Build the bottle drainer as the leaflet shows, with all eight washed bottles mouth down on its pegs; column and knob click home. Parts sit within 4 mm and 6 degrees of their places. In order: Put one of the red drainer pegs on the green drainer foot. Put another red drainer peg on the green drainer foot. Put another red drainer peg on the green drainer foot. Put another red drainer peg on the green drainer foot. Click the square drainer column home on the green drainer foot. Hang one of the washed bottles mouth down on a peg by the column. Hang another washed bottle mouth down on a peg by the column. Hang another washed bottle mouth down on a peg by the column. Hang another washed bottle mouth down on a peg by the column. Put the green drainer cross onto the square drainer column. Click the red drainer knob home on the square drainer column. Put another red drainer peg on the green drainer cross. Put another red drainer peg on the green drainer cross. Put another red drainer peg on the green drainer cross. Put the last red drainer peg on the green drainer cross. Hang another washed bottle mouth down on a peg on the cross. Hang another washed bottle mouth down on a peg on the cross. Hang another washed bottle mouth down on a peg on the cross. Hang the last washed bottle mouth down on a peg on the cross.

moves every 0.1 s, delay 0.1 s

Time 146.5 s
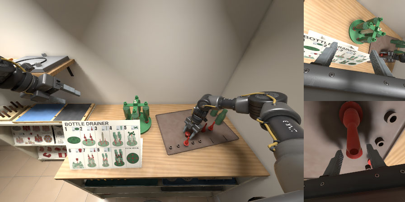C540 R564674354479597487551500414055e611573323 L411575338530582549590459513076e352524256 E491540

R500500500500500500460
R500500500500500500465
hold
R500497499
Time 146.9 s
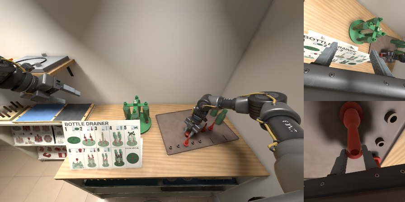C540 R565674354479597487551500414034e611573322 L411575338530582549590459513076e352524256 E491540

R500493499
R499486501
R496477502500501500500
R489469504500504500500
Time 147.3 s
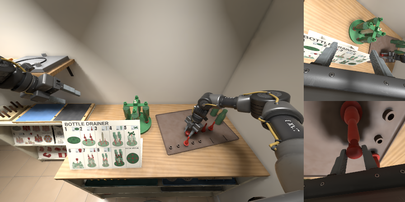C540 R563667355479597488550500414035e612570322 L411575338530582549590459513076e352524255 E491540

R479465506500507500500
R469465509500509500500e488483509
R461466512500512500500e481482512
R457466514499514500500
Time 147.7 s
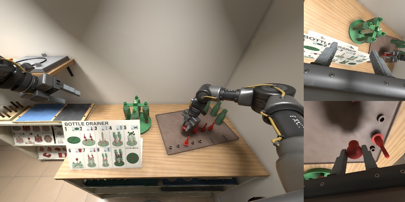C540 R552654358478597491539500408035e608563325 L411575338530582549590459513076e352524256 E491540

R455465515499514500500
R456465515500514500500
R456465514500514500500
R456465514500515500500
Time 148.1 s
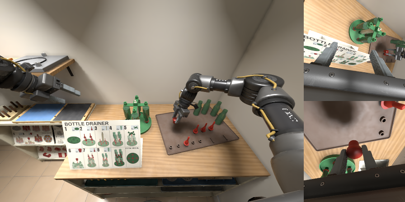C540 R532638365476597495517499401035e597557331 L411575338530582549590459513076e352524255 E491540

R456465514500515500500
R457465514500514500500e464480509
R457466514500514500500e461473507
R456466514501514500500e458473505
